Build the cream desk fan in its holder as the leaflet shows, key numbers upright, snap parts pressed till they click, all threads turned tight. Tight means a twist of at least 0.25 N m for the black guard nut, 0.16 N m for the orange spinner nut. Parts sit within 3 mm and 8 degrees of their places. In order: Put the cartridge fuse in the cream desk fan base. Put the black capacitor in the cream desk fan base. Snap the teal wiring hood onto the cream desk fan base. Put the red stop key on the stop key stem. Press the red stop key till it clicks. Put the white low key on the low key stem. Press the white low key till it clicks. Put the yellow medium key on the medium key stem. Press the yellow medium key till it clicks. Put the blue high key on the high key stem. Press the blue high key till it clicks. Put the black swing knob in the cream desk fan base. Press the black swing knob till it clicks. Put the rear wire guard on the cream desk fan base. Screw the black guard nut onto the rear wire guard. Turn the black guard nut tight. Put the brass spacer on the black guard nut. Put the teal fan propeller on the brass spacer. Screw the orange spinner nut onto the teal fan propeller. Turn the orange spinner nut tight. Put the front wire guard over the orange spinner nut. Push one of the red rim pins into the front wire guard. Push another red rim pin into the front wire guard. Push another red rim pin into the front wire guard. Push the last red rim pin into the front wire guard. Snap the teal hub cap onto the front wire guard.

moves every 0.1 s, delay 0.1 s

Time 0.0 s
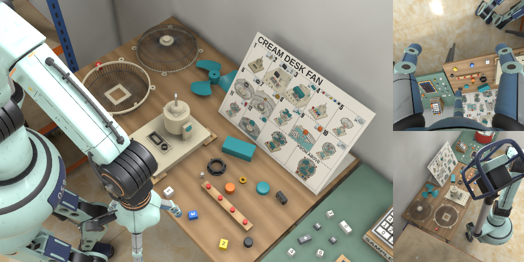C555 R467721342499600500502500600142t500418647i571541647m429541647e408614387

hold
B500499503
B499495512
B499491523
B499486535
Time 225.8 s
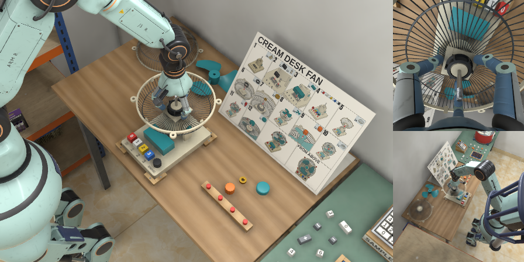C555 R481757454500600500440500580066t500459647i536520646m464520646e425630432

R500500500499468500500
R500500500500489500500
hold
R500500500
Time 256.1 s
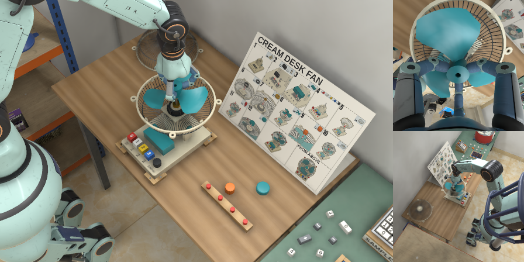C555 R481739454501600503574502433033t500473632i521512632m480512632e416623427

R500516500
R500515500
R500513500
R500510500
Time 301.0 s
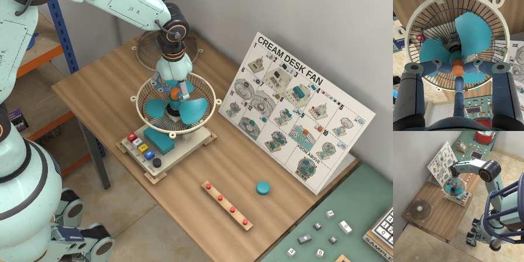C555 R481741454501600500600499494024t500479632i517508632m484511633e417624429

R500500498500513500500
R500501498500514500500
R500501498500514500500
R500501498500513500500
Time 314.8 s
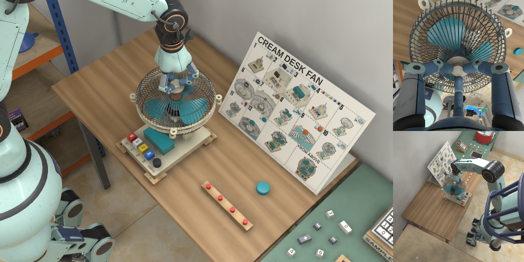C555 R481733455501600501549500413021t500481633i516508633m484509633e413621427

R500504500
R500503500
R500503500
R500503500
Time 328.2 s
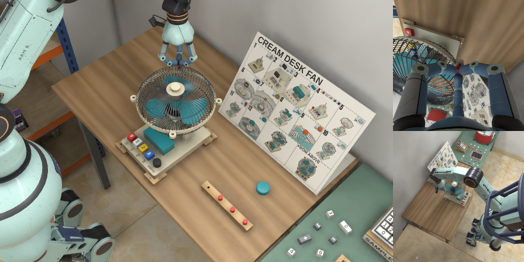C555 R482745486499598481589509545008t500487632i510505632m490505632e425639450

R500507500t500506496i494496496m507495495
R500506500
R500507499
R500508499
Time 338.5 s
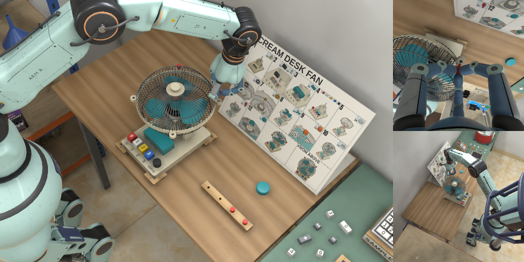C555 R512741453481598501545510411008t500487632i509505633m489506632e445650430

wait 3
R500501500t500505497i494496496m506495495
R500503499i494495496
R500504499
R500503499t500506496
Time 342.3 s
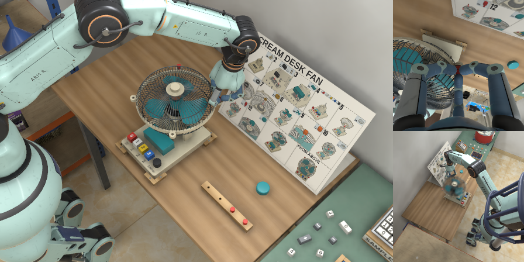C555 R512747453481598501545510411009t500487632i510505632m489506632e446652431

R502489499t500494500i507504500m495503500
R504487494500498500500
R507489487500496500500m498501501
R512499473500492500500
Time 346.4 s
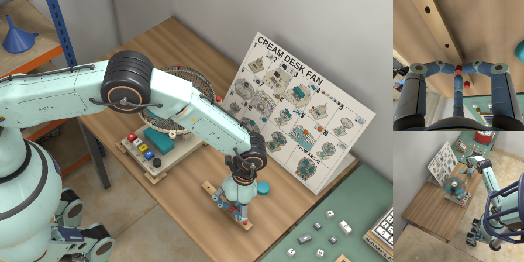C555 R521787385487598486597510480016t500484633i514508632m486508633e460673403

Rt500504500i496498500
Rt500504500i496498500m505498500
Rt500505500i496497500m505497500
Rt500501499i499499499m502499499
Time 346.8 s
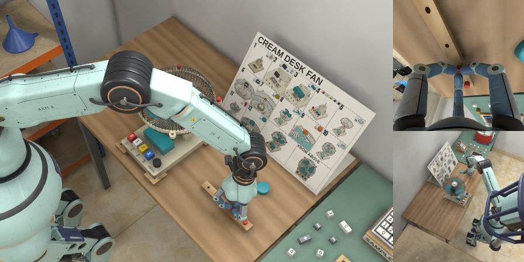C555 R521787385487598486597509480008t500488634i510506633m490506634e460673403

Rt500503497i496498497m504497496
Rt500504496i494497495m506496494
R500495500499498500500
R500483500499496500500t500503497i496498497m505498496
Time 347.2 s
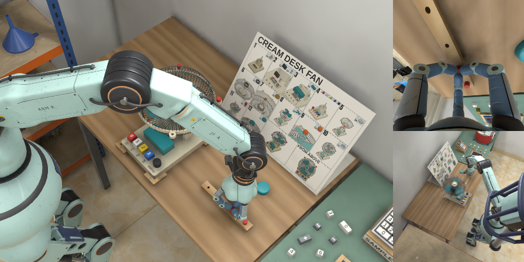C555 R521787385487598486597510480008t500488633i510506633m490506633e460673403

R500469501500491500500
R499457501500483500500t500503498i497497497
R497450502500478500500
R495447505500476500500
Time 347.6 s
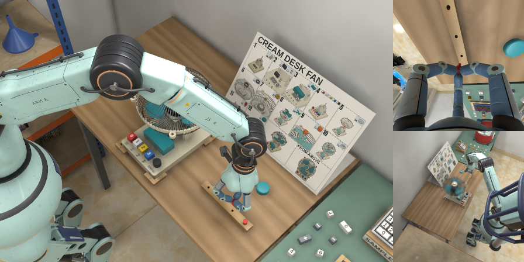C555 R521772385491598483600509499008t500488633i510506633m490506633e457663404

R490447509500476500500t500504498i496497497m506497496
R485451514500476501500i495497497
R479455521499475501500t500504497i495497496
R474462526499476501500
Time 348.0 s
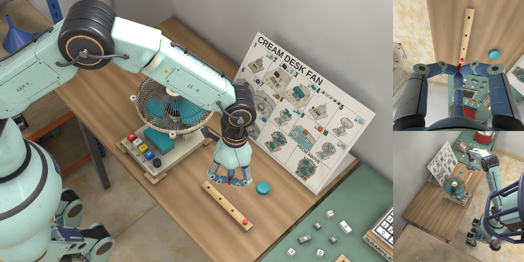C555 R516750390498598481593509535008t500488633i510506633m490506633e445644408

R469468531500476501500m507497495
R466476533500476501500
R464482535500476501500
R462486537500476500500
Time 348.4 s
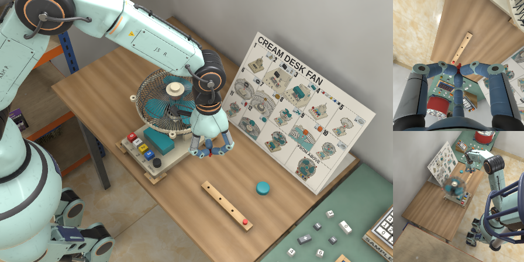C555 R502737404505598481574509567008t500488633i510506632m490506633e429629414

R462489537500476500500
R462490537500476501500
R462489538500476501500
R462489537501476501500
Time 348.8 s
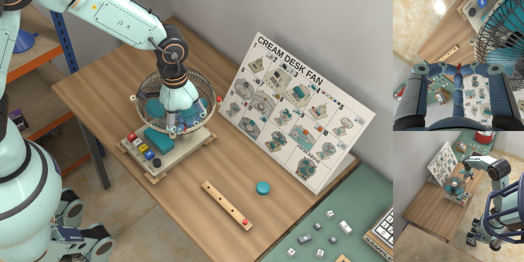C555 R486732420512598483545509589008t500488633i510506632m490506633e412619419

R461490538501476501500
R461491537500476501500
R462492537500476501500
R463494538501476501500
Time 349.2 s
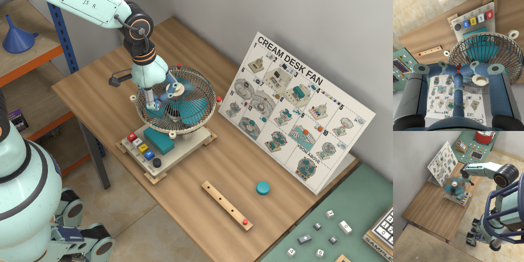C555 R469728436517598489510510599008t500488633i510506632m490506633e396613419

R463500537501476501500
R463508536500476501500
R470519530500477501500
R482530518501480501500
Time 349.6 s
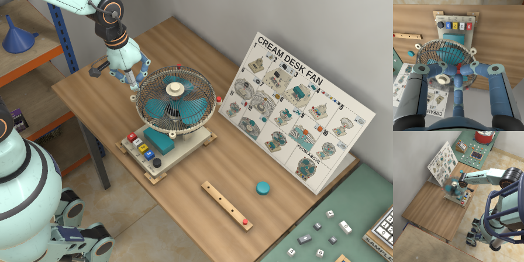C555 R452729452520598495473510596008t500488633i510506632m490506633e387610417

R492532509501485501500
R498523503501491501500
R500512501
R500506500t500503498i496497497m506497496
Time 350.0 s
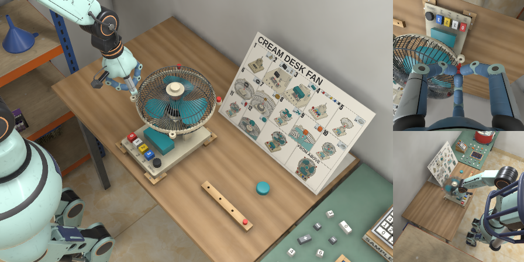C555 R449741456519598499455509589008t500488633i510506632m490506633e392612422

R500503500
Rt500503499
Rm505497496
R500500500500499500500
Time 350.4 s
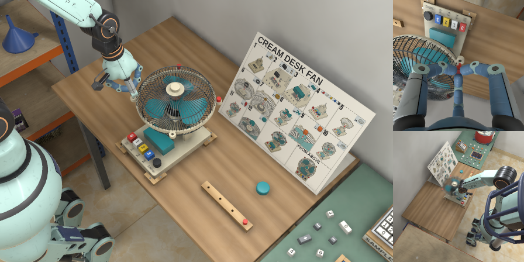C555 R449741456519598500455509589008t500488633i510506632m490506633e393613423

hold
hold
Rt500503497m506497496
R500502499t500504497
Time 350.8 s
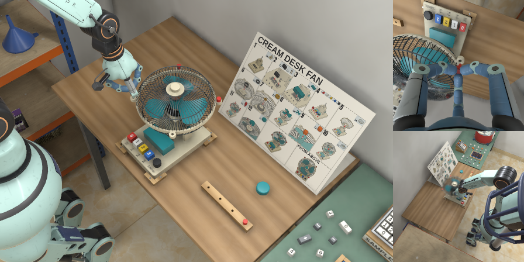C555 R449741456519598500454509588008t500488633i510506632m490506633e393613423

R500503499i495497497
R501503499
R501504500
R500505500
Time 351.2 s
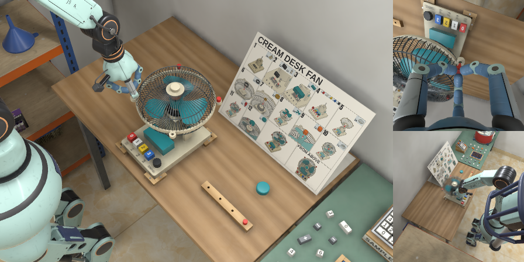C555 R449743455519598500454509588008t500488633i510506633m490506633e394613423

R500505500
R500505500
R500505500
R500506500m507497495
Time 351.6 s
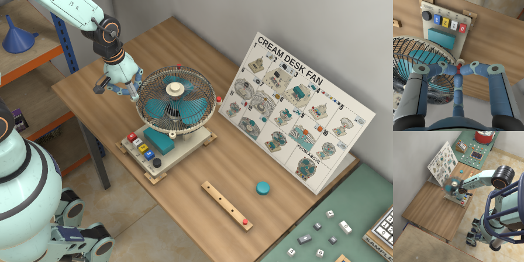C555 R449745456519598500454509588008t500488633i510506632m490505633e395613424

R500507500t500505497i495496496m508496494
R500506500i494495496m509496494
R500506500i494495496
R500507500
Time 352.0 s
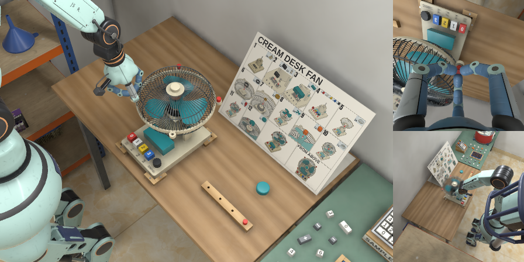C555 R449746456519598500454509588008t500488633i510506632m489505632e396614425

R500507500
R500508500
R500507500
R500508499
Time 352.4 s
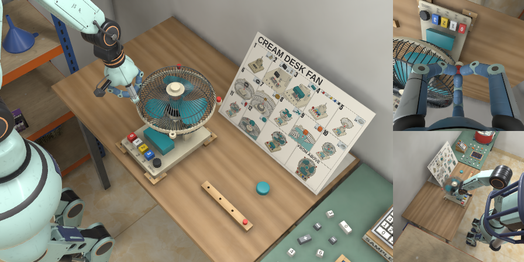C555 R449747456520598500454509588008t500488632i510506632m490505632e397614426

R500510499
R500511499
R500513499
R501500500500500500500
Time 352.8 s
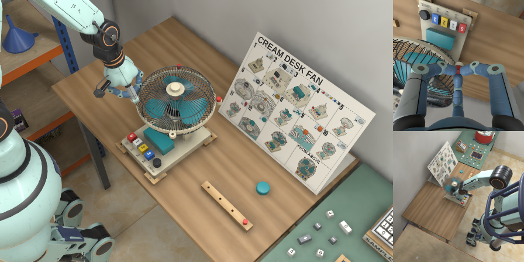C555 R449748456520598500454509588008t500488632i510506631m489505632e397614426

R501500500500500501500
Rt500506496i493496495
hold
hold
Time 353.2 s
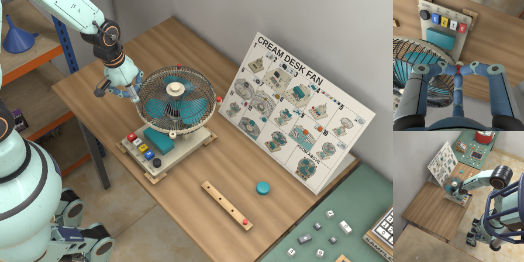C555 R449747456520598501454509588008t500488633i510506632m490505633e397614426

hold
R500501499499501501500t500505497i494496496m507496495
R500500499t500502499i497498498m503498498
R499498499t500499500i501500500m499500500
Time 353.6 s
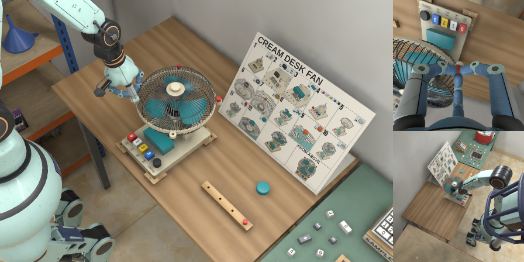C555 R449747456519598500454509589008t500488633i510506632m490505633e397614426

R499496499t500497500i503501500m497501500
R499493500t500495500i505503500m496503500
R498489501t500493500i506504501m494504500
R498482500
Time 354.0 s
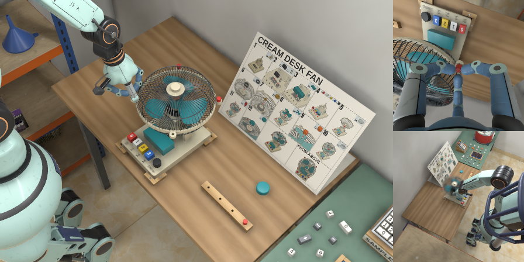C555 R449745455519598499455509589015t500484633i513508632m486507633e396614425

R501475498501502501500
R509469492501504502500i502501500
R518468483501506502500i501500500
R528478473502507503500
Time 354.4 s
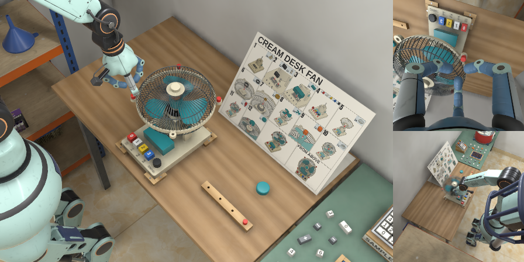C555 R451733453518598500458507590024t500480633i517510633m482510633e389611419

R535493465502507503500
R538505463501507503500
R539510462501507502500
R537514463502507502500
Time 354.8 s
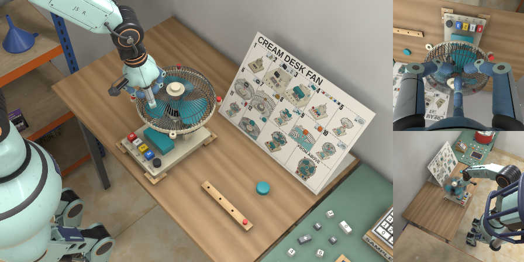C555 R466731438513599502468502595024t500480633i517510633m482510633e393612418

R536516463502508502500
R537516463501508502500
R537516463501507502500
R537517462502507502500
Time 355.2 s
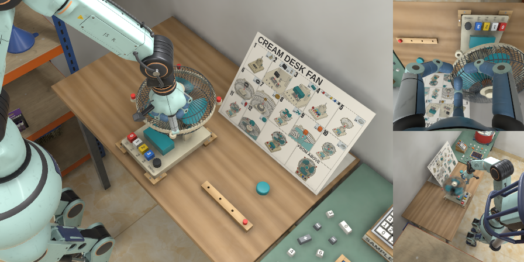C555 R482737423509600504479498598024t500480633i517510633m482510633e409617417

R537517463502507502500
R536516463502507501500
R536516463502507501500
R536516464502508501500
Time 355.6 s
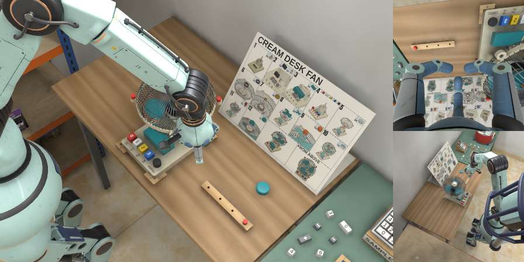C555 R498744406506600508489493599024t500480633i517510633m482510633e426626410

R537517464502508501500
R536518464503507501500
R535521464503507501500
R534525466503507501500
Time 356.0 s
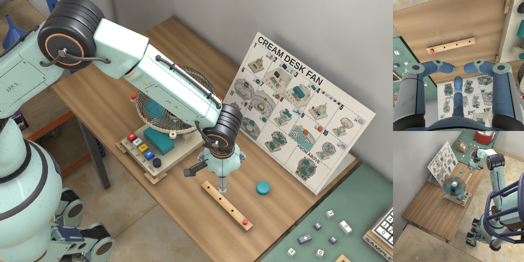C555 R514752391504599511500489599024t500480633i517510633m482510633e440638401

R532530468503507501500
R528537473502508501500
R522542479502508501500
R513543487503506500500
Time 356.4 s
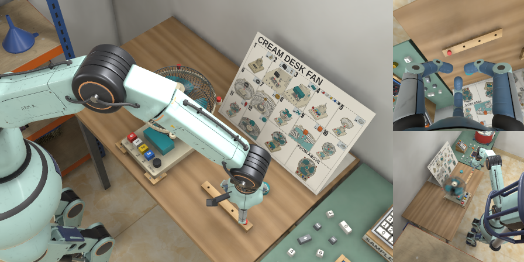C555 R527766378502599515512485598024t500480633i517510633m482510633e453657391

R505541495503505500500
R501530499501504500500
R500517500500503500500
R500508501
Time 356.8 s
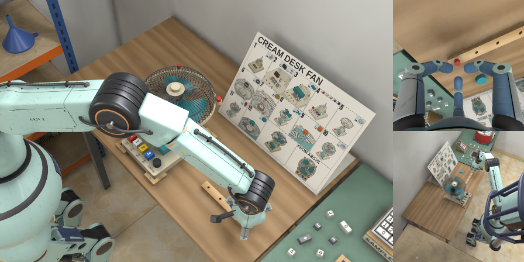C555 R529781375502598518519482597024t500480633i517510633m482510633e458671387

R500505501
hold
hold
hold
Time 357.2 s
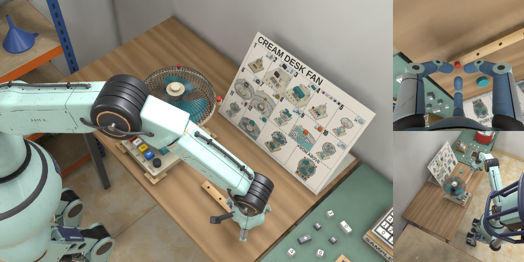C555 R529783375502598518520482596024t500480633i517510633m482510633e459673387

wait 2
R501506500501500499500
R501511500501500498500
R500510500
R500507500
